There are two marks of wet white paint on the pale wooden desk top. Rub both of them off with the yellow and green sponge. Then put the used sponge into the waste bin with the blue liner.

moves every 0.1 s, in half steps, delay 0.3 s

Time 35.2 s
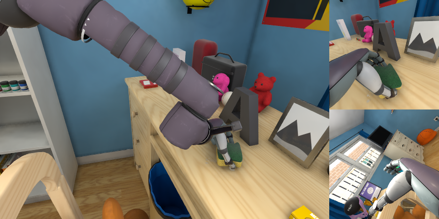C529 R442539226588485544545499411114t515476637i521609641m504609641r487610636l472611618e366498295 L547593348556583502480516403071t518504640i521418641m504418641r488413636l472423621e439497326

L503502423
L544502439
L572502465
L580502508
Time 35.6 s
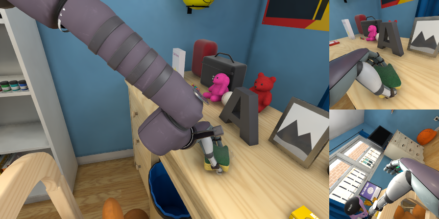C529 R442539226588485544545499411114t515476637i521609641m504609641r487610636l472611618e366498295 L538593342556582503480517403070t517503640i521418641m504417641r488412636l472423621e436490323

L571504546
L539504572
L502502583e501506530
L461502566
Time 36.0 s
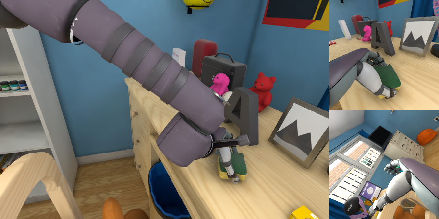C529 R442539225588485544545499411114t515476637i521609641m504609641r487610636l472611618e366498295 L548593337556583502480516403071t517504640i521418641m504418641r488412636l472423621e439497321

L432502539
L434500496
L451500468
L473502462
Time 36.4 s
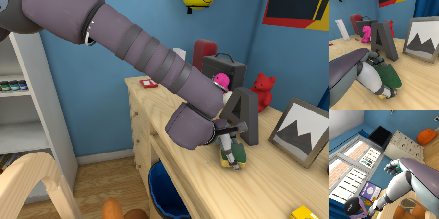C529 R442539225588485544545499411114t515476637i521609641m504609641r487610636l472611618e366498295 L549593348556583502480516403071t518505640i521418641m504418641r488413636l472423621e440499326

hold
L492502488
hold
hold
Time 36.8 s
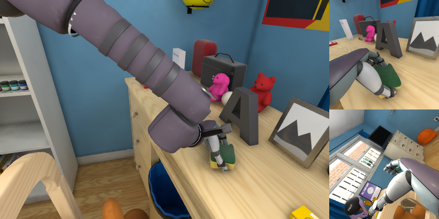C529 R442539226588485544545499411114t515476637i521609641m504609641r487610636l472611618e366498295 L542593345556583503480517403070t518503640i521418641m504417641r488412636l472423621e437493323

hold
L493488499
Re500506504 L487476504500502500500
L463460516499504498500
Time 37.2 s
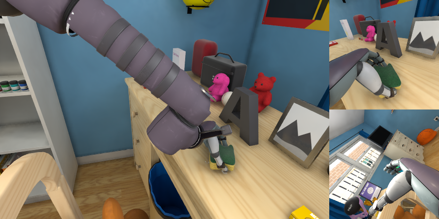C529 R442539226588485544545499411114t515476637i521609641m504609641r487610636l472611618e366498295 L542593344556583503480517403070t518503640i521418641m504417641r488412636l472423621e437493323

L434452534498504496500
L404460549497506495500
L380476560497506495500
L368490566497506495500
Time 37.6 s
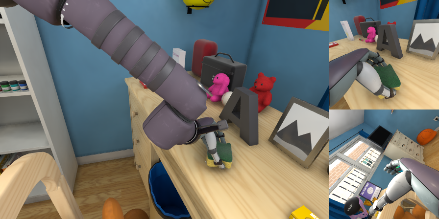C529 R442539225588485544545499411114t515476637i521609641m504609641r487610636l472611618e366498296 L539589345557582502479517404071t516504640i521419641m504417641r488412636l472423621e435489323

L364496568497506495500
L362498569497506495500
L362498569497506495500
L362496569497506495500
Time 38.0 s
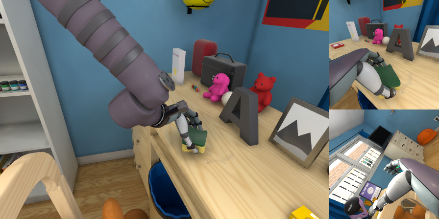C529 R442539226588485544545499411114t515476637i521609641m504609641r487610636l472611618e366499296 L521585355559581499476516404071t516504640i521419641m504417641r488412636l472423621e426477327

L364496568497506495500
L370496563497506495500
L380498556498506496500
L406498543498504496500
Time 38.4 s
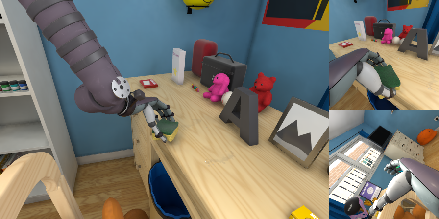C529 R442539226588485544545499411114t515476637i521609641m504609641r487610636l472611618e366499296 L499585366561579496473516405071t516504640i521419641m504417641r488412636l472423621e417468334

L433498530
L461498516499502498500
hold
hold
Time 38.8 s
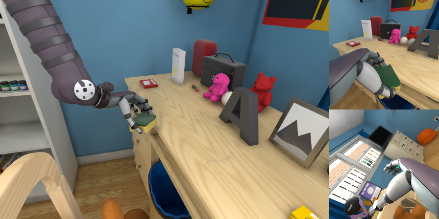C529 R442539226588485544545499411114t515476637i521609641m504609641r487610636l472611618e366499296 L481585375563577493471515406071t516504640i521419641m504417641r488412636l472423621e409463342

hold
hold
L490508503499502498500
L483522506498504496500
